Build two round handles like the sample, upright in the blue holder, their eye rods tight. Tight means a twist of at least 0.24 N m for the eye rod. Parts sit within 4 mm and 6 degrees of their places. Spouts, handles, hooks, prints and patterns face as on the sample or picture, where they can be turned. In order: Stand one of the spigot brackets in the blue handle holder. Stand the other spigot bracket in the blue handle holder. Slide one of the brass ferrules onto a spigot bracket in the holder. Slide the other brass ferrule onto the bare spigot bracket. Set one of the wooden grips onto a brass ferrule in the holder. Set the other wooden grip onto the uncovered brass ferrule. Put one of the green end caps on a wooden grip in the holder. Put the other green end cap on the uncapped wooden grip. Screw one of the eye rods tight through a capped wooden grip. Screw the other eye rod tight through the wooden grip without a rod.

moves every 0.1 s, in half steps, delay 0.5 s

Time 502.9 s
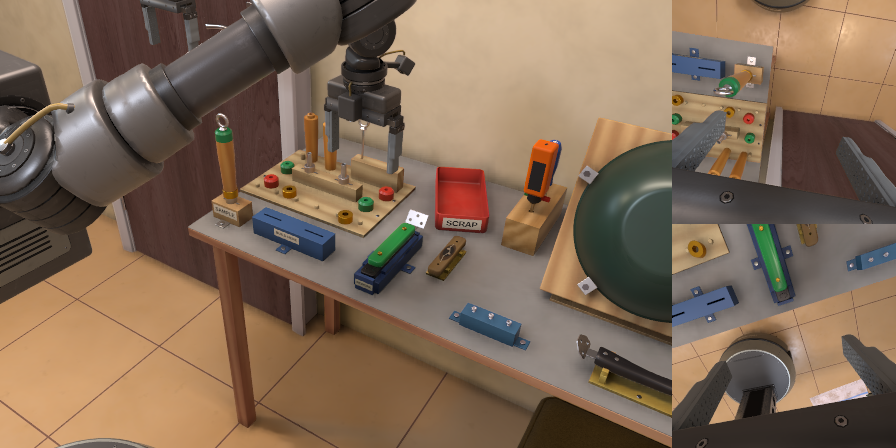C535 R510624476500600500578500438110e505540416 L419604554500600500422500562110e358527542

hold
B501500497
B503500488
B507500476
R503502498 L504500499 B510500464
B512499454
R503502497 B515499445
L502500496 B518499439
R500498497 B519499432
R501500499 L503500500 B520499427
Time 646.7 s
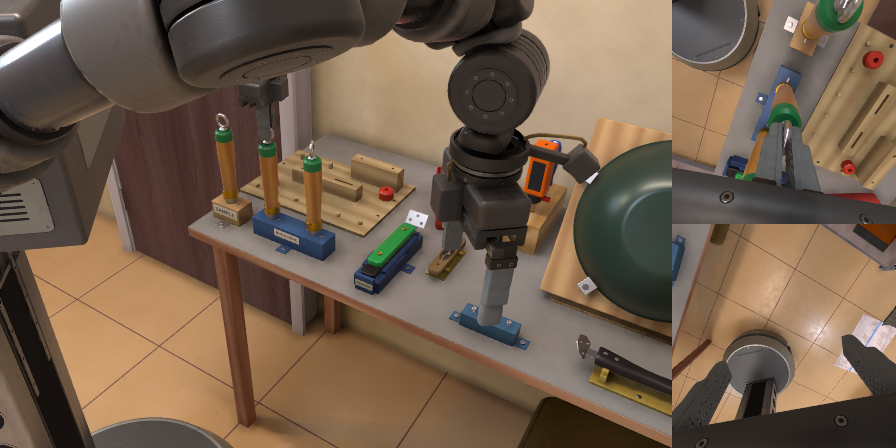C535 R534604375500600500514500401110e489520335 L466638525500600500548500588006e450541577

L500500500500610498500
L500500500500612498500e500500500
L502500500500610498500
L502500500500608498500
L502500500500610498500
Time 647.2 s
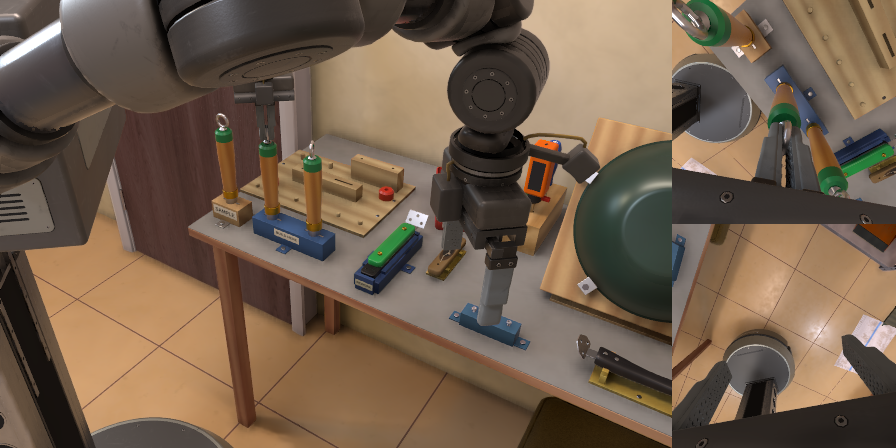C535 R534604375500600500515500401110e489520335 L466638525500600499600500494006e450543577

L500500500500610498500e500500500
L500500500500610498500
L500500500500610498500
L502500500500610498500e500504502
L502500500500612498500
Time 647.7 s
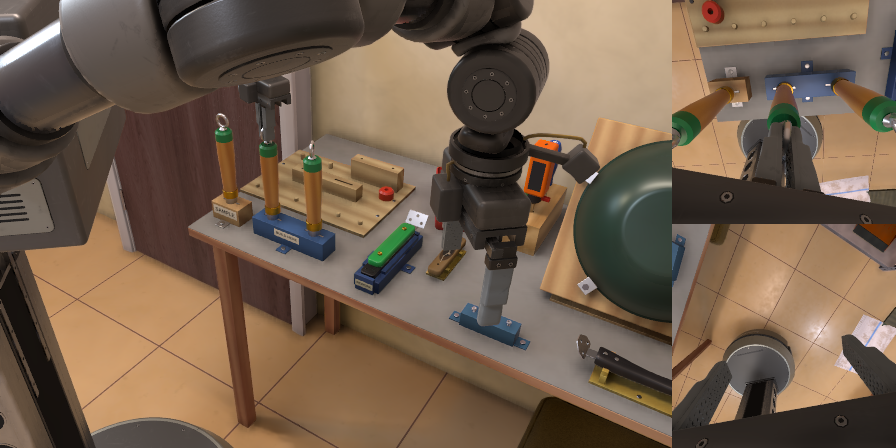C535 R534604375500600500515500401110e489520335 L466638525500600500555500416006e450544578

L502500498498612498500
L500500498498610500500e495502505
L500500498498610500500
L500500498498612500500
L500500498498610500500e498504502
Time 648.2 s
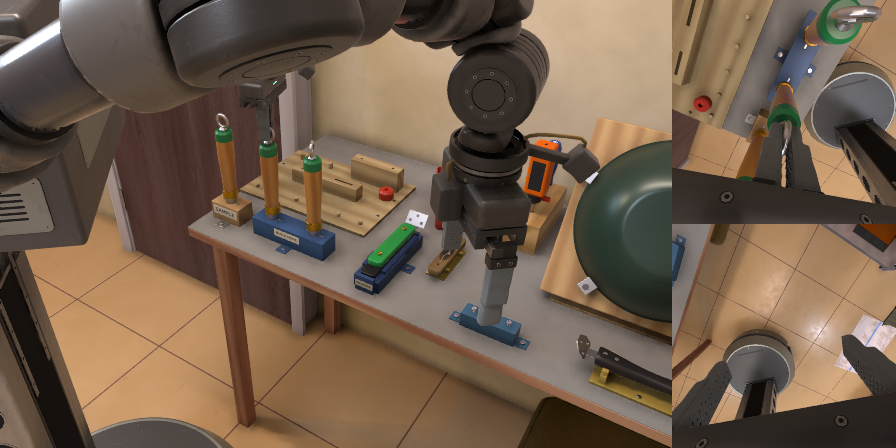C535 R534604375500600500515500401110e489519335 L466638525500600500447500415006e450545578

L500500498498608500500
L500500500498610500500
L498500500498612500500
L498500500498612500500e493502505
L500500498500602500500
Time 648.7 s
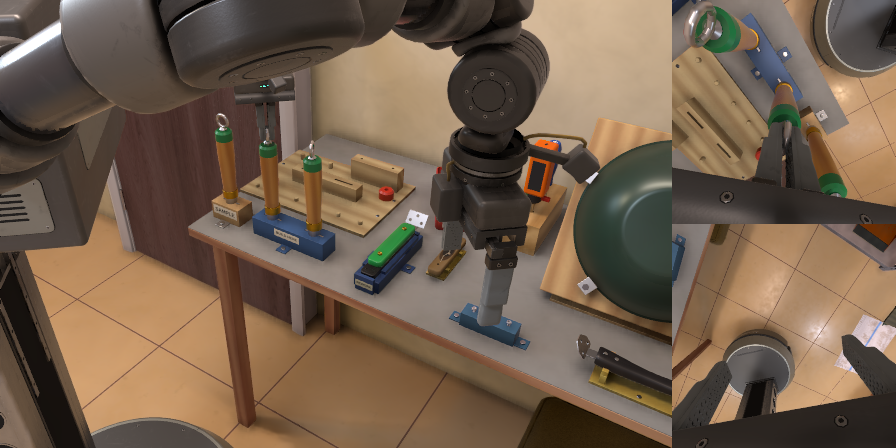C535 R534604375500600500514500401110e489520335 L466639525500600501400500491006e450546578

L500500498500564500500
L500500500500524500500
hold
hold
L498500500500500500537
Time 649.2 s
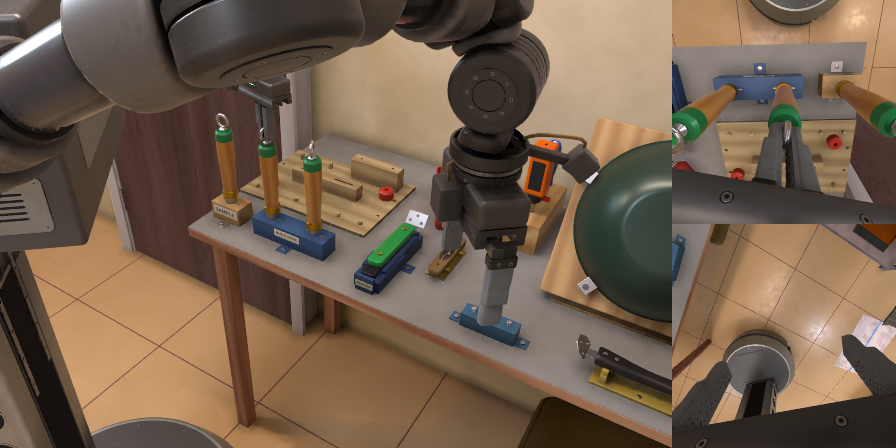C535 R534604375500600500514500401110e489520335 L466639525501600500448500585006e450547578

hold
hold
hold
hold
hold
L500500500500492500500
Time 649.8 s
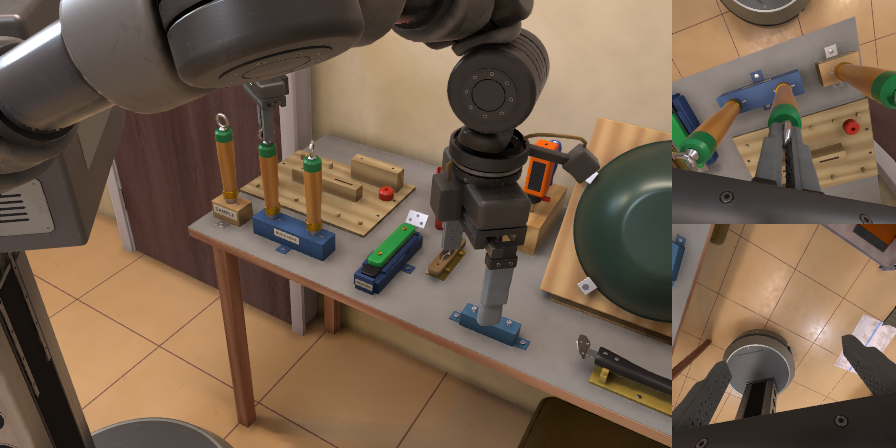C535 R534604375500600500514500401110e489520335 L466639525501600500457500590006e450547579

L500500500500454500500
L500498500500414500500e500494500
L500498500498394500500
L500500500498390500500
L500500500500388500500e503494496
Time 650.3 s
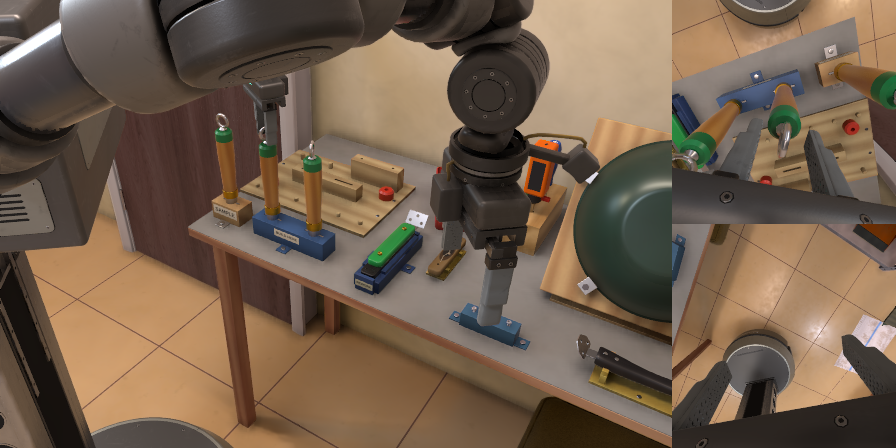C535 R534604375500600500515500401110e489520335 L466639525500600500457500590043e450547579

L500500500500390500500
L500500500500392500500
L500500500500392500500e500494500
L500500500500388500500
L500500500500390500500
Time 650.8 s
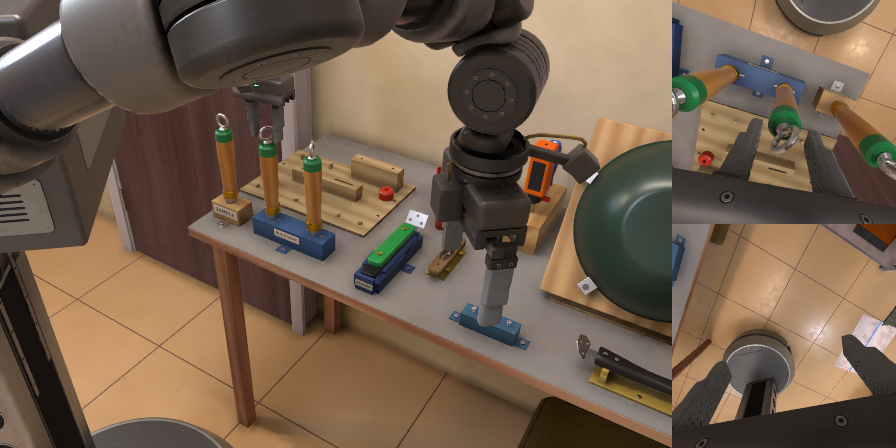C535 R534604375500600500514500401110e489520335 L466639525500600500404500528043e450546578

L498500500500390500500e503492496
L500500500500390500500
L500498500500390500500
L500500500500390500500e500494498
L500500500500388500500
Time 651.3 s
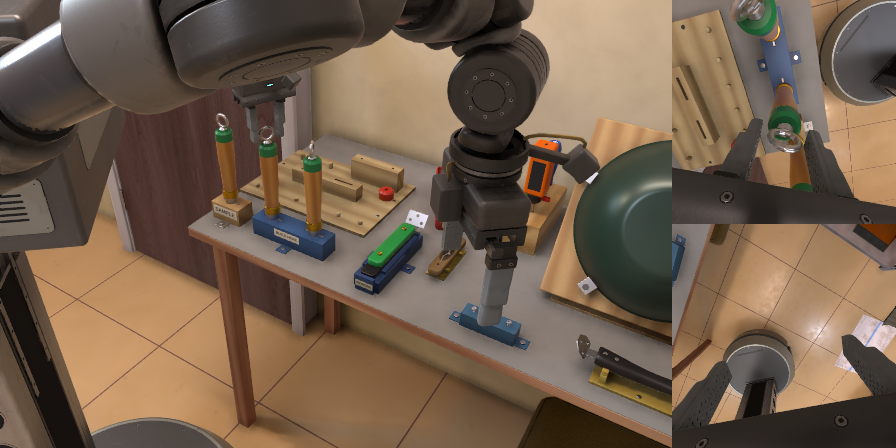C535 R534604375500600500514500401110e489520335 L466639525500600500426500432043e450546578

L500500500500390500500
L498500500500392500500e500494498
L498500500500390500500
L500498498500390500500
L500500500500390500500
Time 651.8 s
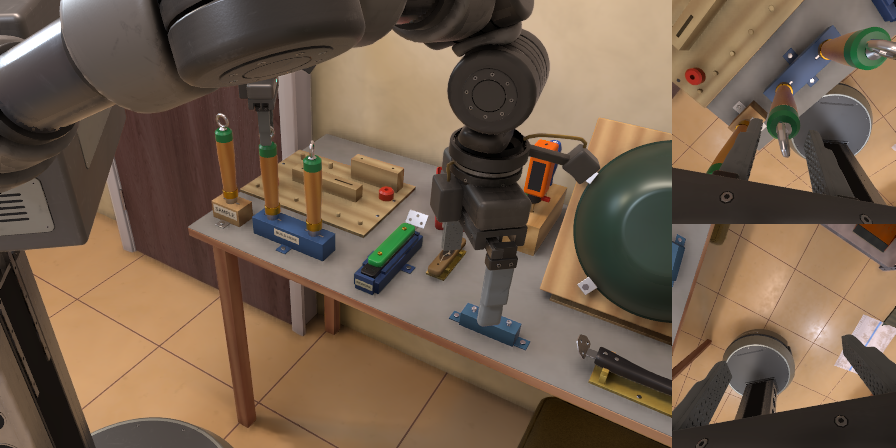C535 R534605375500600500515500401110e489520335 L466639525500600500510500400043e450544578

L500500500500390500500e503492494
L500500500500388500500
L500500500500390500500
L500500500500392500500
L500500500500390500500e500492498
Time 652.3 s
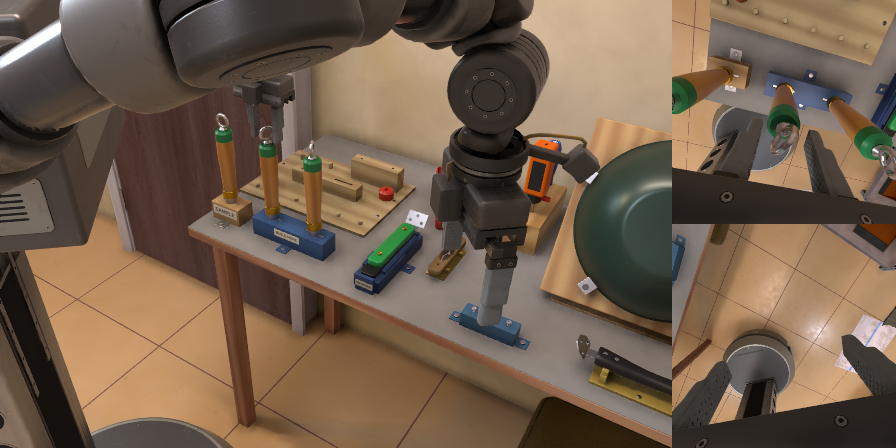C535 R534604375500600500514500401110e489520335 L466638525500600500594500466043e450543577

L500500500500390500500
L500498500500390500500
L500498500500398500500e500494498
L498500500500436500500
L500500500500476500500
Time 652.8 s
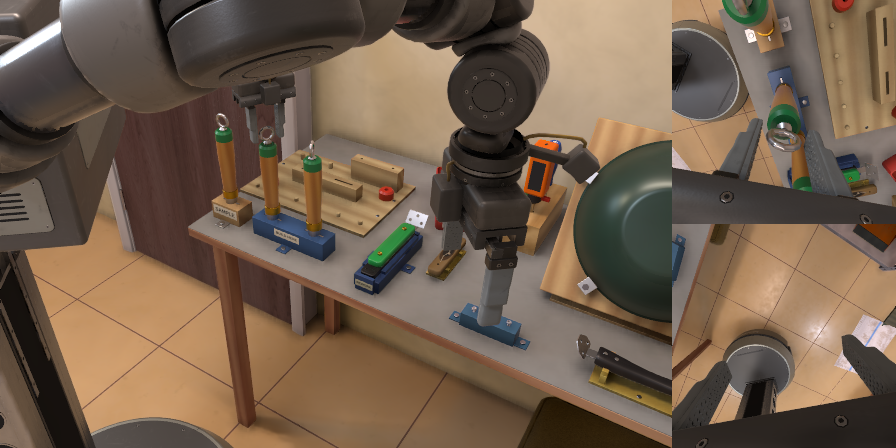C535 R534604375500600500515500401110e489520335 L466639525500600500578500563043e451542577

hold
L500500500500500500460
L498500500500502500460
L498500500500502500460
L500500500500500500473
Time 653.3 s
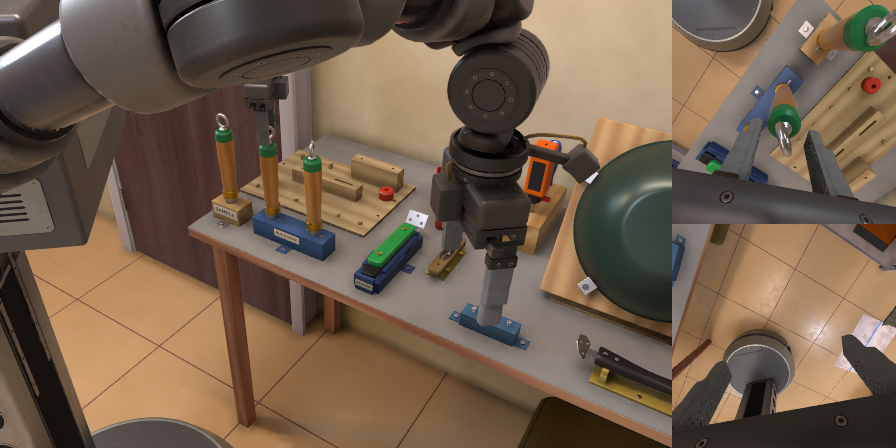C535 R534604375500600500514500401110e489520335 L466639525500600500508500600043e451541576

hold
hold
L500500500500508500500
L500500500500546500500
L500500500500586500500e500502502
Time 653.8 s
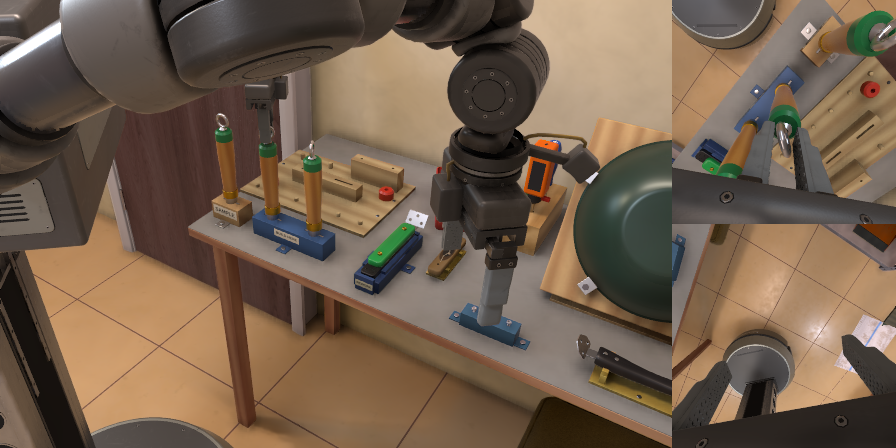C535 R534604375500600500515500401110e489520335 L466639525500600500508500600007e451541576

L500500500500606500500
L500500500500610500500
L500500500500610500500e500502500
L500500500500612500500
L500500500500610500500
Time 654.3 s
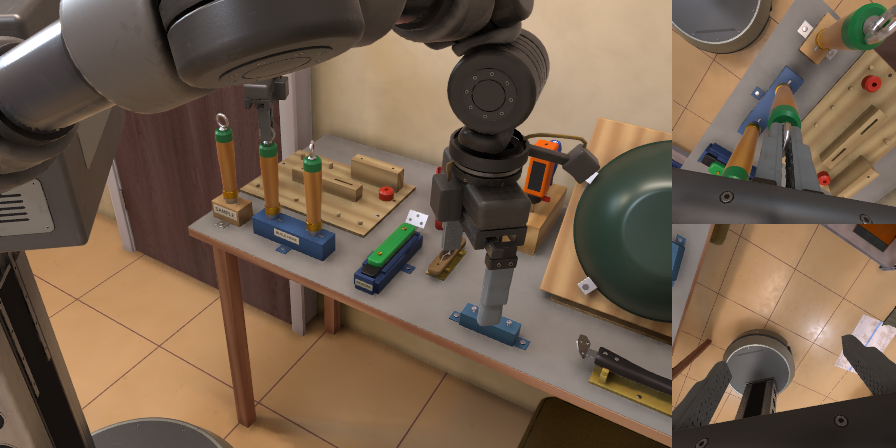C535 R534604375500600500515500401110e489520335 L466639525500600500531500595006e451541576

L500500500500610500500e500504500
L500500500500610500500
L500500500500612500500
L500500500500612500500e500502502
L500500500500608500500
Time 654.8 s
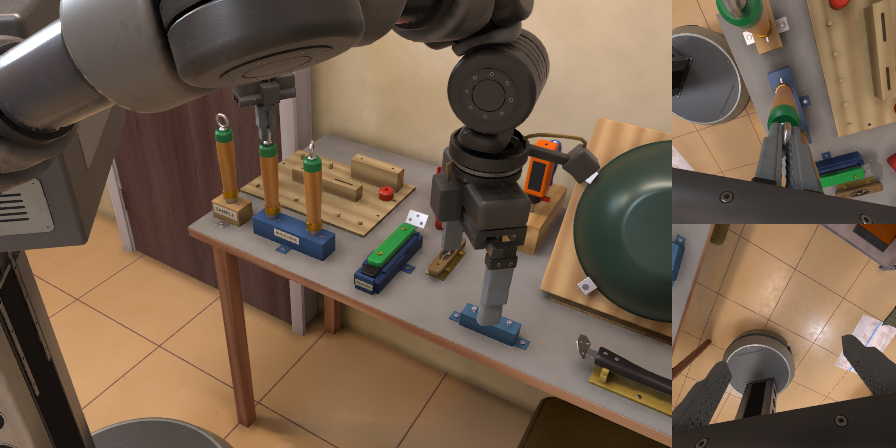C535 R534604375500600500515500401110e489520335 L466639525500600500597500523006e450543577

L500500500500610500500
L500500500500610500500e500504500
L500500500500612500500
L498500500500610500500
L498500500500610500500e500502502
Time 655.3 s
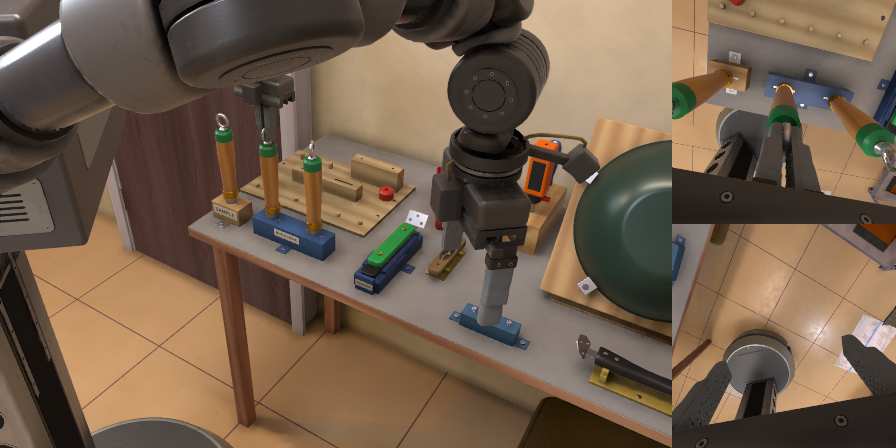C535 R534604375500600500514500401110e489520335 L466639525500600500570500428006e451543577

L500500500500612500500
L500500500500612500500
L500500500500610500500e500502500
L500500500500610500500
L500500500500608500500
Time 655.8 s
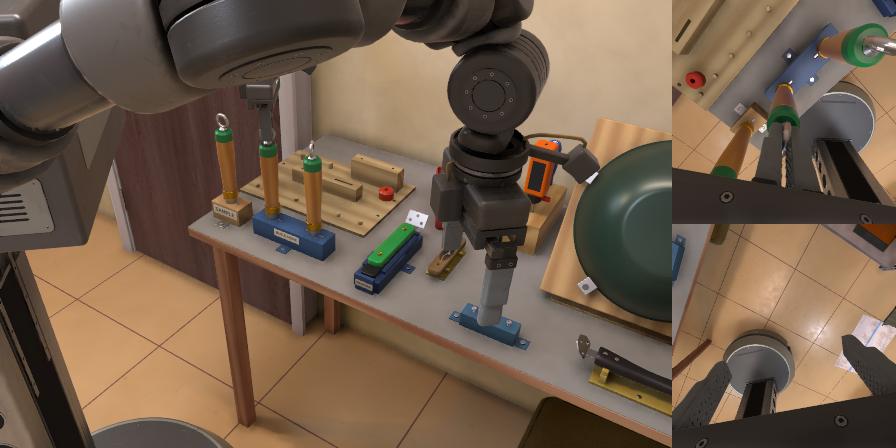C535 R534604375500600500514500401110e489520335 L466639525500600500475500403006e450545578

L500500500500608500500e500502500
L500500500500612500500
L500500500500610500500
L500500500500612500500e500504502
L500500500500612500500
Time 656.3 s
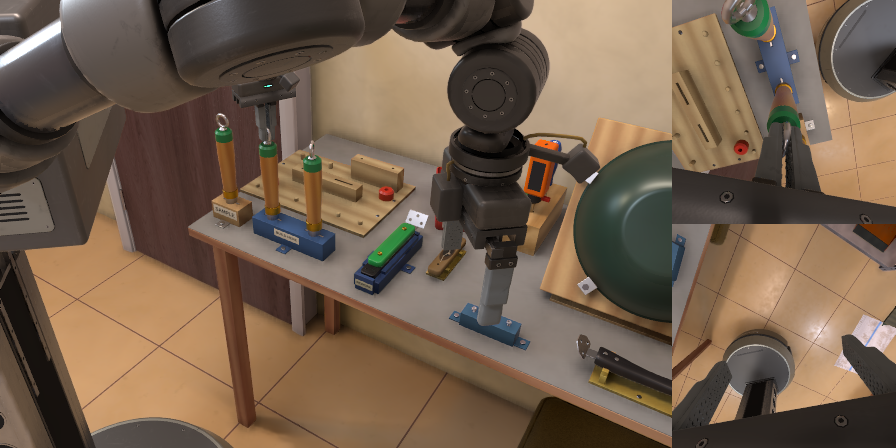C535 R534604375500600500515500401110e489520335 L466639525500600500404500472006e450546578

L500500500500602500500
L500500500500562500500
L500500500500524500500
hold
hold
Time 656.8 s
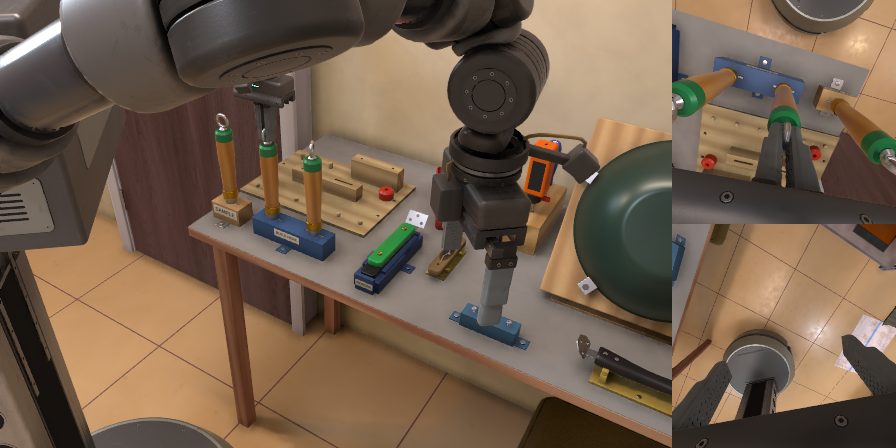C535 R534604375500600500515500401110e489519335 L466639525500600500427500568006e450547579

L500500500500498500537
hold
hold
hold
hold
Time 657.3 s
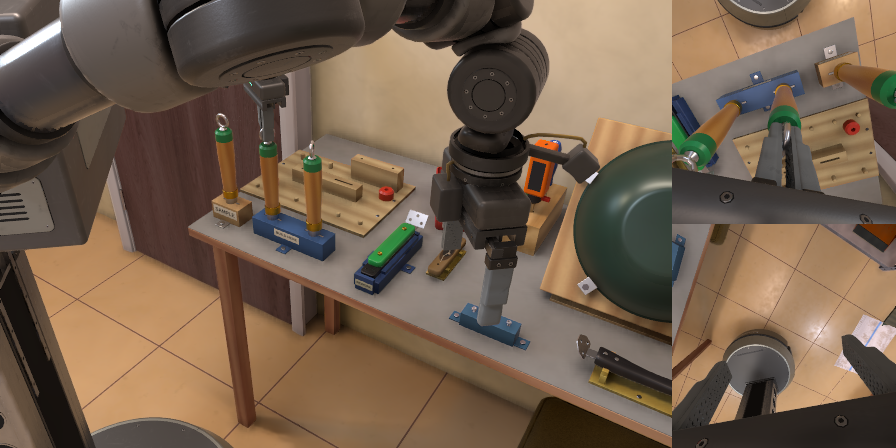C535 R534604375500600500515500401110e489519335 L466639525500600500458500591006e450548579

hold
L500500500500494500500
L500500500500456500500e500492498
L500500500500414500500
L500498500500394498500
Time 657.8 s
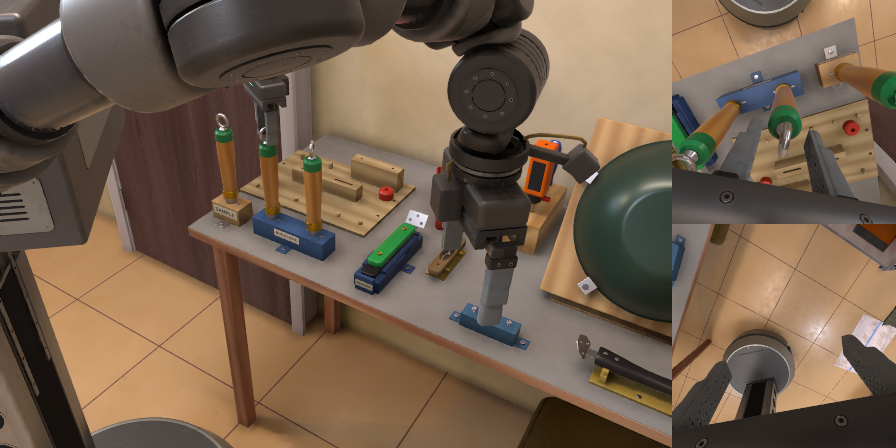C535 R534604375500600500514500401110e489519335 L466639525500600500457500590043e450548579

L500498500500390498500e500494498
L498500500500390500500
L498500500500390500500
L500500500500390500500e500494500
L500500500500390500500
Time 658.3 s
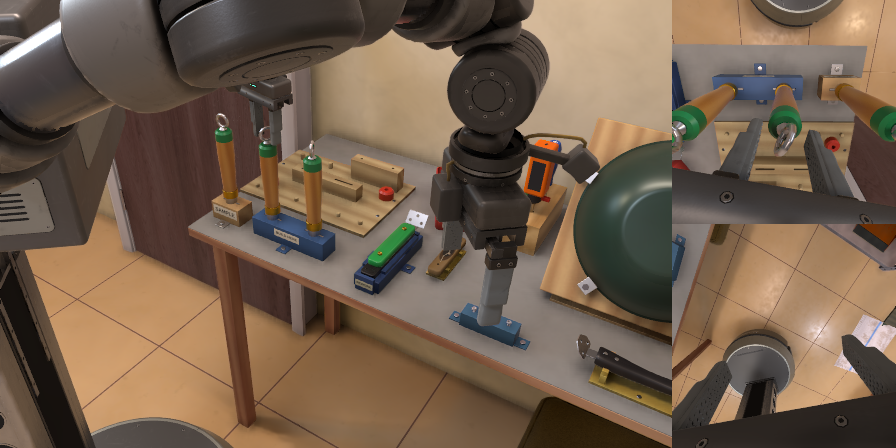C535 R534604375500600500514500401110e489520335 L466639525500600500418500557043e450547579

L500500500500390500500
L500500500500390500500e500494500
L500500500500388500500
L500500500500390500500
L500500500500390498500e500494498
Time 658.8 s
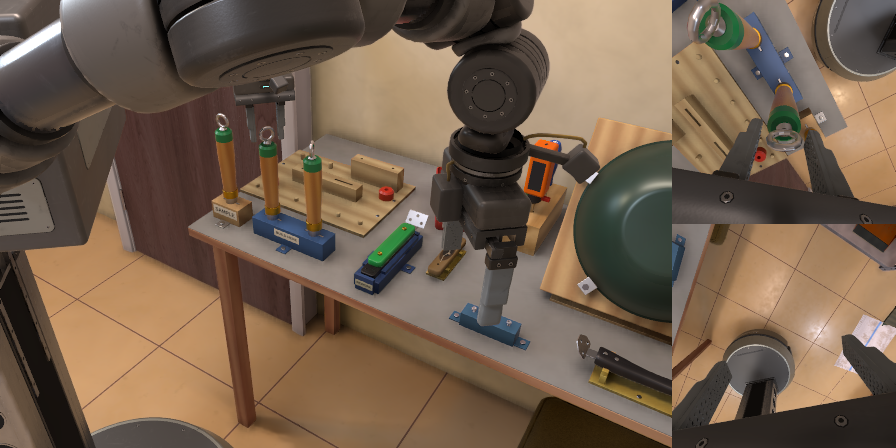C535 R534604375500600500515500401110e489520335 L466639525500600500409500458043e450546578

L500498500500390498500
L500498498500392500500
L498500500500388500500e503494496
L498500500500390500500
L500500500498390500500
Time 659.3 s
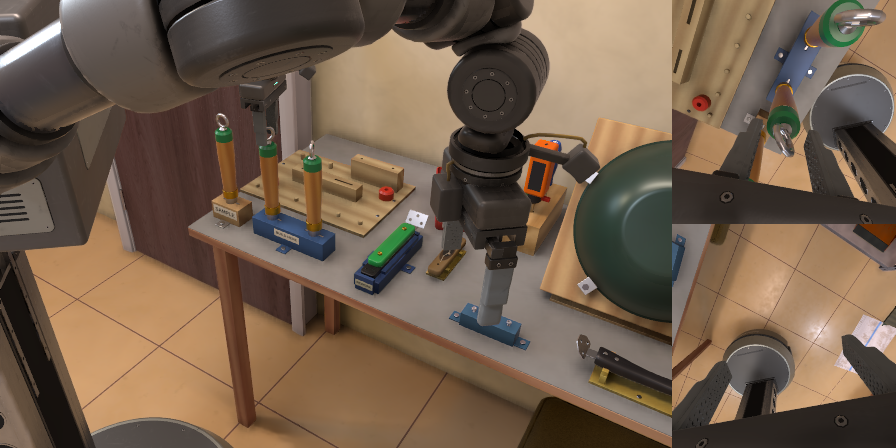C535 R534604375500600500515500401110e489520335 L466639525500600500489500401043e450545578

L500500500498390500500e498494498
L500500500500392500500
L500500500500390500500
L500500500500390500500
L500500500500388500500e503492494
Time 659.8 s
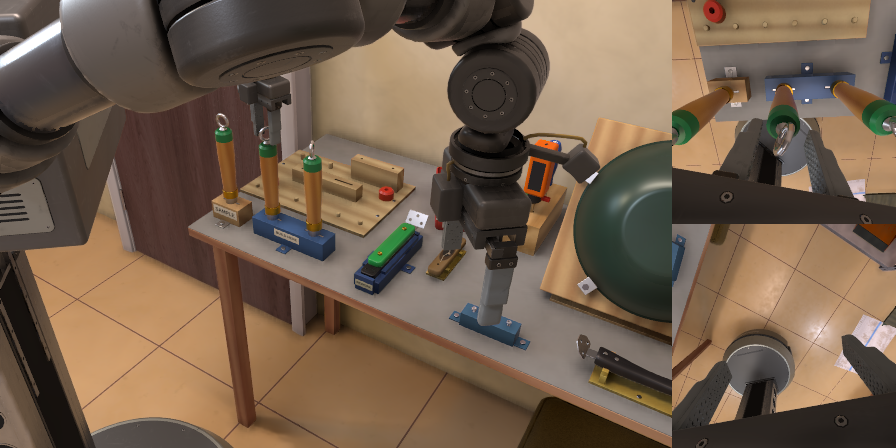C535 R534604375500600500515500401110e489520335 L466639525500600500573500432043e451544577

L500500500500390500500
L500498500500390500500
L498498500500392500500
L498500500498390500500e498492498
L500502500498398500500
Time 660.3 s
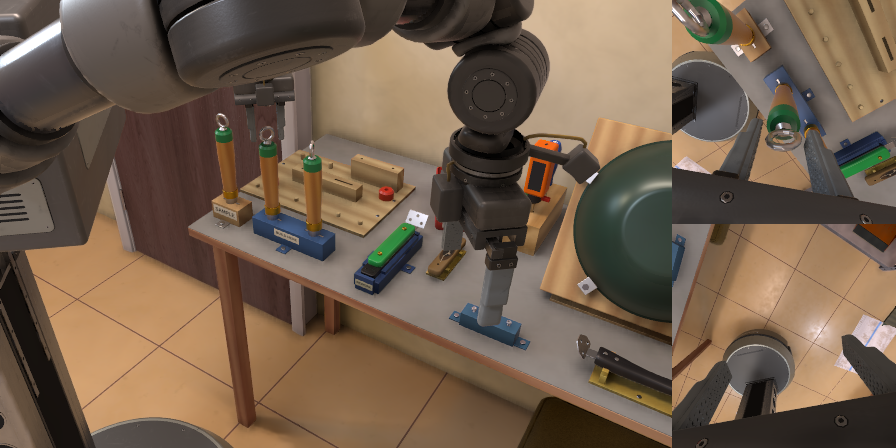C535 R534604375500600500515500401110e489520335 L466639525500600500593499537043e451542577

L500500500500434500500
hold
hold
L500500500500500500460
L500500500500500500460
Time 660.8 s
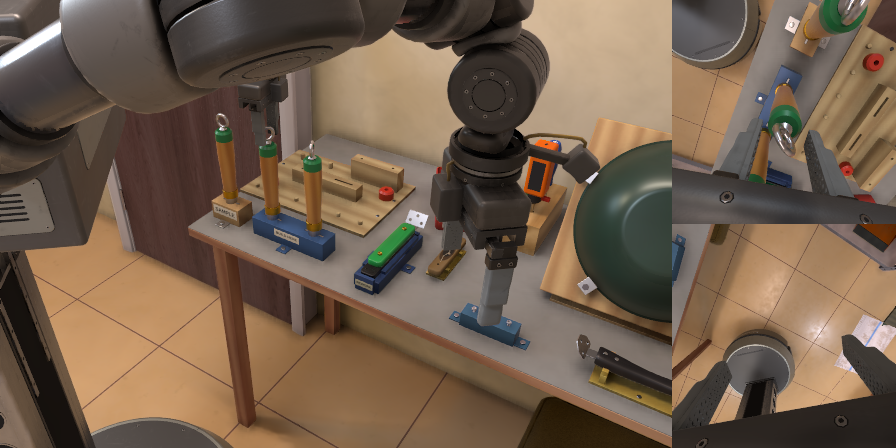C535 R534604375500600500514500401110e489520335 L466639525501600500519500598043e451541576

L500500500500500500460
L500500500500500500464
hold
hold
L500500500500508500500
L500500500500546500500
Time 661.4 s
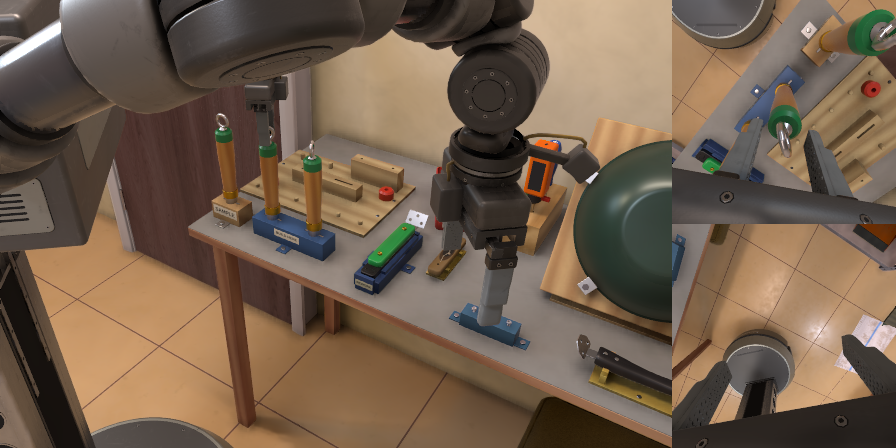C535 R534604375500600500515500401110e489520335 L466639525500600500508500600028e451541576

L500500500500586500500
L500500500500606500500e500502500
L500500500500608500500
L500500500500610500500
L500500500500610500500
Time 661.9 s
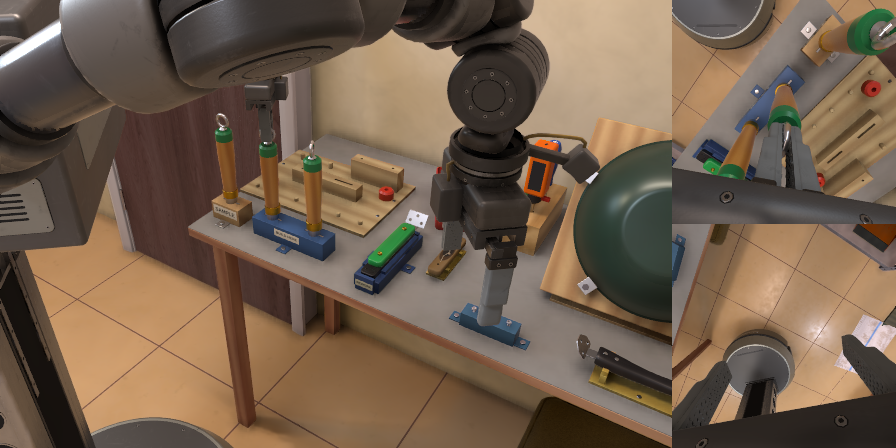C535 R534604375500600500515500401110e489520335 L466639525500600500515500599006e451541576

L500500500500608500500e500500500
L500500500500610500500
L500500500500610498500
L500500500500610498500
L500500500500610500500e500500500
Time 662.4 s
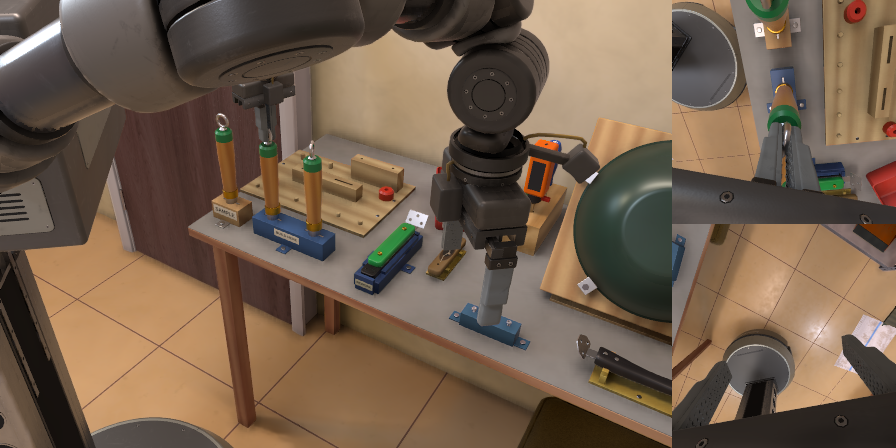C535 R534604375500600500515500401110e489520335 L466639525500600500591500542006e450543577

L500500500500612500500
L500500500500610498500
L500500500500610498500e500502502
L500500500500610498500
L500500500500610498500
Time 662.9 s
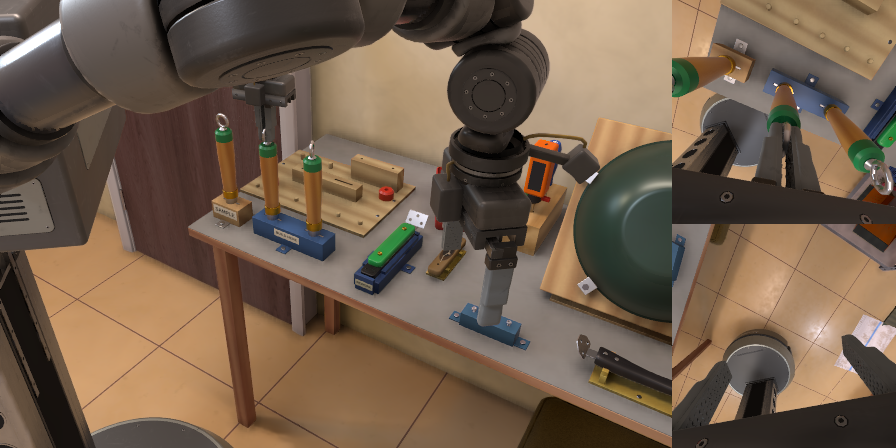C535 R534604375500600500514500401110e489520335 L466639525500600500589500454006e450544578

L500500500500610500500
L502500500500610500500e500500500
L500500500500610500500
L500500500500608498500
L500500500498612500500e495504503
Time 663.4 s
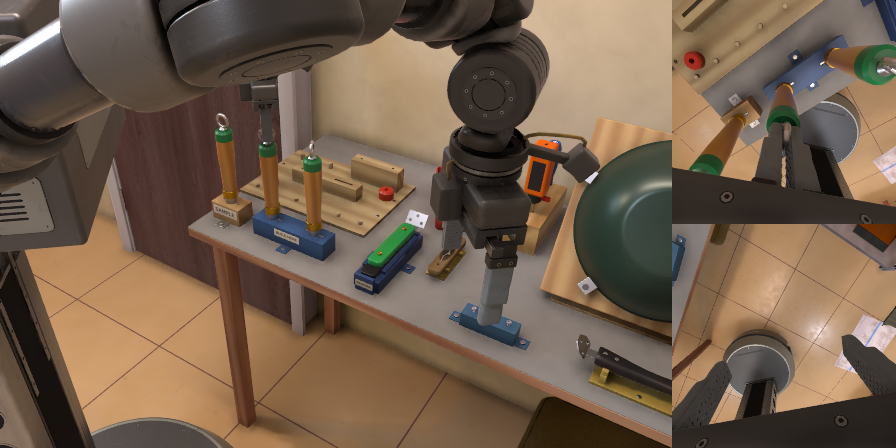C535 R534604375500600500515500401110e489519335 L466639525500600500496500400006e450545578

L500500500498610500500
L500500498500610500500
L500500498500610500500
L500500500500610500500e500502500
L500500500498610500500
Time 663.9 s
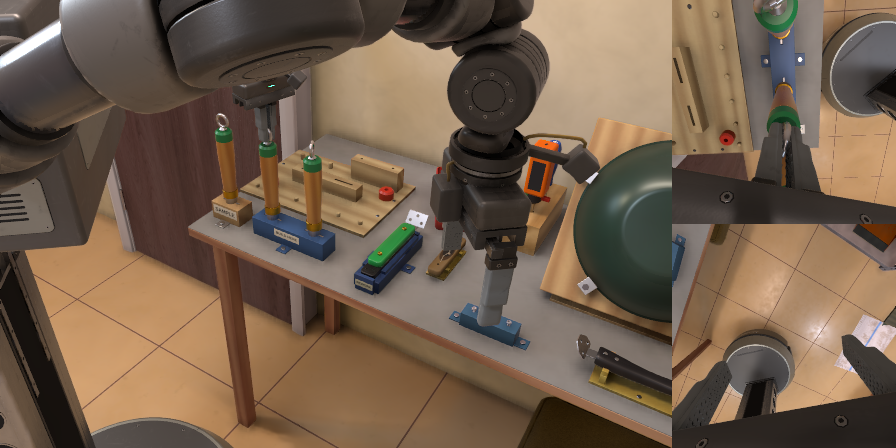C535 R534604375500600500514500401110e489520335 L466639525500600500418500443006e450546578

L500500500498608500500
L500500500500602500500e500502500
L500500500500564500500
L500500500500524500500
L500500500500504500500
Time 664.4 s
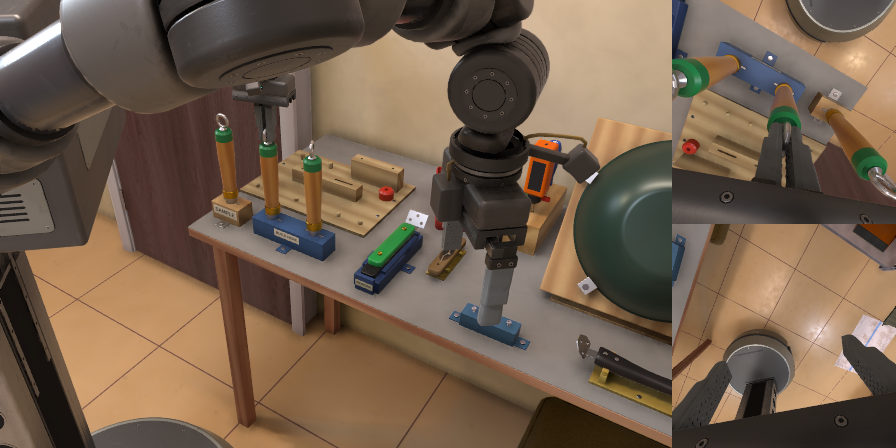C535 R534604375500600500515500401110e489520335 L466639525500600500409500542006e450547578

hold
L500500500500500500537
hold
hold
hold
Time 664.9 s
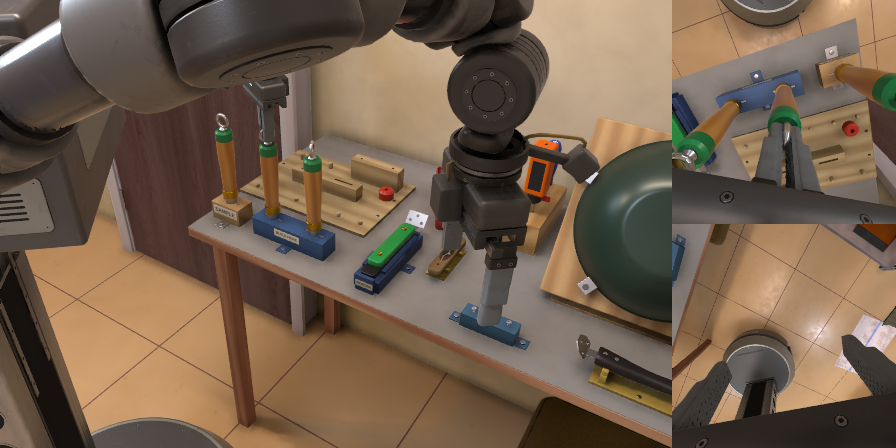C535 R534604375500600500515500401110e489520335 L466639525500600500456500590006e450547579

hold
hold
L498498500500492500500
L498498500500454500500
L500500500500414500500
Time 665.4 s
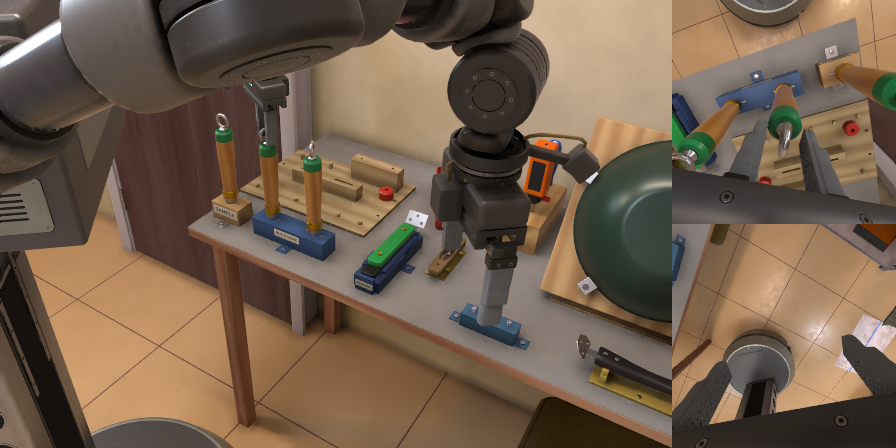C535 R534604375500600500514500401110e489520335 L466639525500600500456500590043e450547579

L500500500500394500500e500494498
L500500500500392500500
L500500500500390500500
L500500500500388500500e500494500
L500500500500390498500
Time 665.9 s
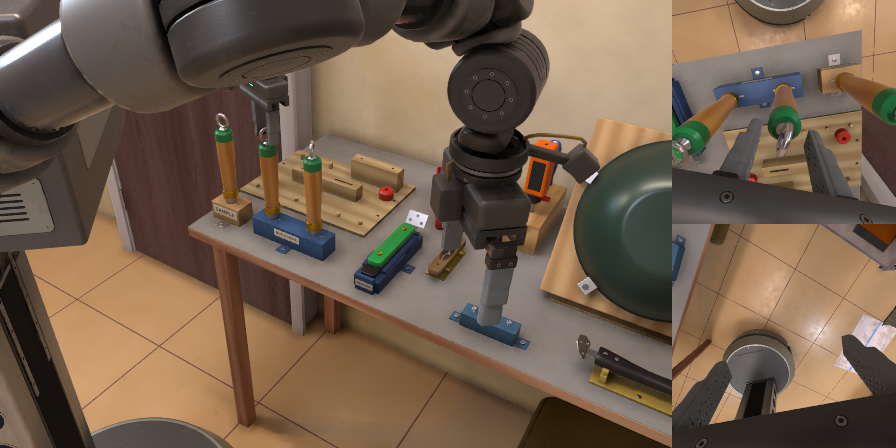C535 R534604375500600500514500401110e489520335 L466639525500600500429500571043e450548579

L500500500500390498500
L498500500500390500500e500494498
L500498500500390500500
L500498498500392500500
L500500498500390500500e502494498
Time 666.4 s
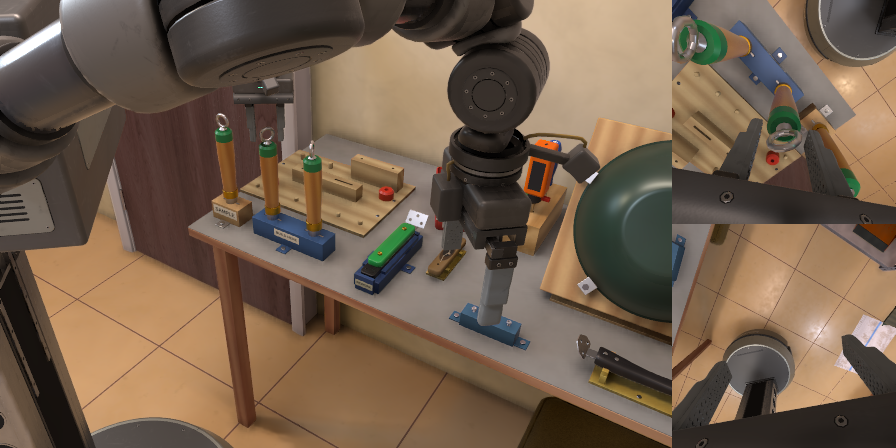C535 R534604375500600500515500401110e489519335 L466639525500600500403500476043e450546578

L500500500500390500500
L500500500500390500500
L500500500500388500500e500494500
L500500500500390500500
L500500500500390500500
